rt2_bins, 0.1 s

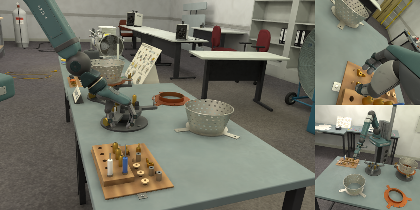R 529 296 90, 6 4 -100, 86 51 7, 36, tips 15 22 124, 24 72 125, 7 72 125. Base. Camera 1054 -402 459, -46 83 -32, 86 50 5

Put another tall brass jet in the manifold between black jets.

0 132 116 126 128 128 122 160 128 128 128 128 128 128 128 128 128 128 128 128
